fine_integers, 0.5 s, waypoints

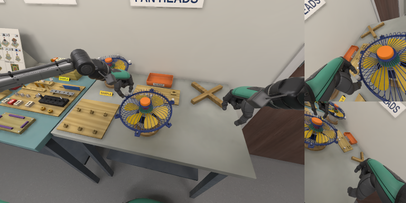R 427 -174 172, -1 0 -100, 91 42 -1, 32, tips 15 14 124, 15 79 125, 6 44 74, -10 40 66, -21 39 60. L 493 230 137, 5 -2 -100, -88 48 -5, 14, tips 16 -27 124, 16 -68 126, 6 -44 68, -10 -41 60, -22 -40 55. Base. Head 13 42. Camera 110 19 511, 68 17 -72, 22 -97 -2
42705,-17357,17247,-16870,-26435,48,3247,1488,1405,12401,1544,7945,12544,636,4359,7396,-971,4023,6614,-2106,3874,5996,49251,23026,13695,-15813,26730,-655,1416,1559,-2666,12441,1550,-6801,12594,640,-4364,6842,-992,-4100,6041,-2181,-3951,5539,0,0,0,2264,7343

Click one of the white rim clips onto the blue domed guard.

42711,-17359,17243,-16870,-26435,48,3252,1482,1404,12397,1546,7974,12544,637,4319,7343,-972,3978,6587,-2083,3866,6002,47546,24193,15289,-16013,27052,-108,1434,1534,-2690,12440,1541,-6800,12590,642,-4365,7152,-987,-4100,6598,-2081,-3951,5939,16,3,7,2259,7340
